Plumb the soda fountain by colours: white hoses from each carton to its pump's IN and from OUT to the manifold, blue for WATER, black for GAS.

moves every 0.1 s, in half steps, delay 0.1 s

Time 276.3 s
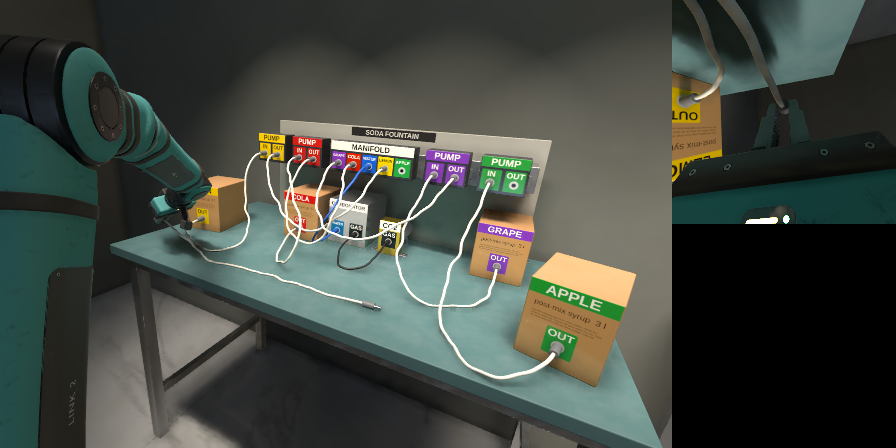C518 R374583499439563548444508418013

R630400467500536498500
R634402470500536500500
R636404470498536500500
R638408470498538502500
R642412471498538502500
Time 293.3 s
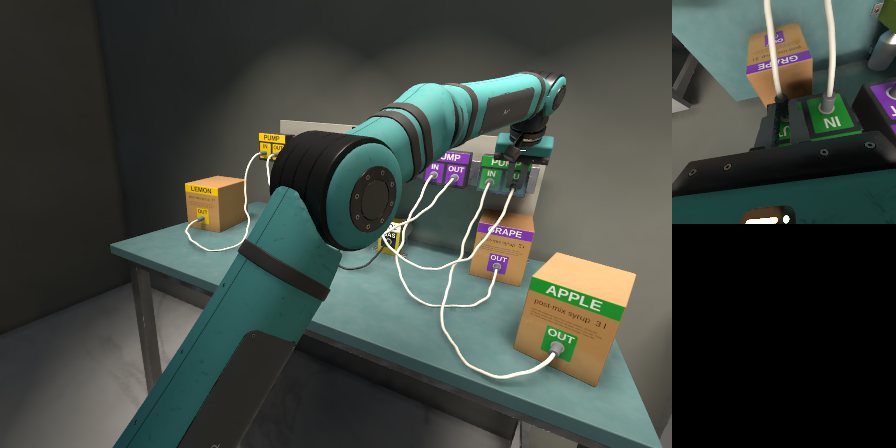C518 R613537459522589541412500548013

R515498531501502482500
R515498531496502469500
R513502529489502459500
R510502524489500459500
R510502524494498468500
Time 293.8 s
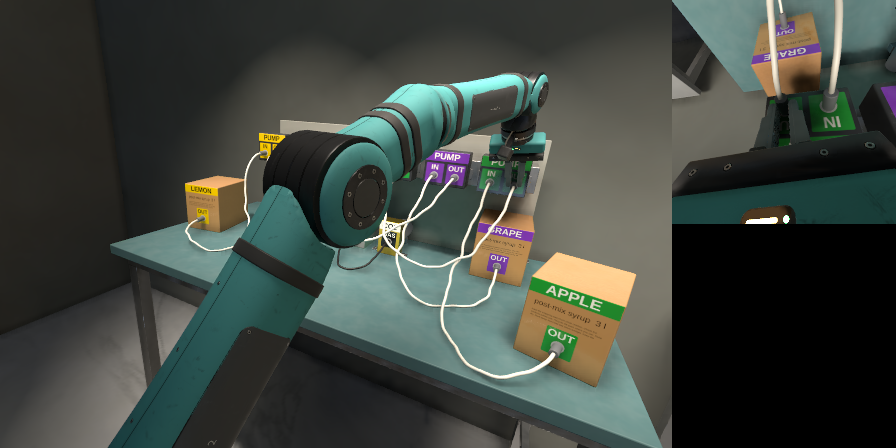C518 R614537461537586534414519548013

hold
hold
hold
hold
R514502523515498507500
R514502525523498520500
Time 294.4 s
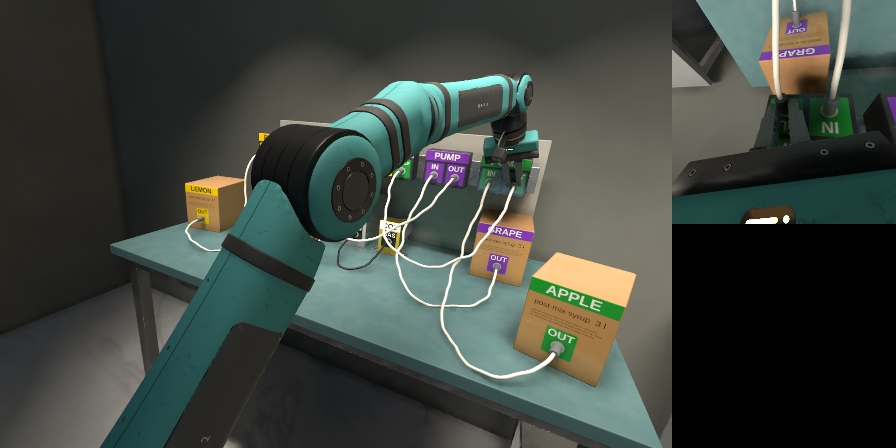C518 R614537461542586530415525547013

R514502525531498532500
R514502523532498534500
R514502523532500534500
R514502523531500532500
R514502525524500523500
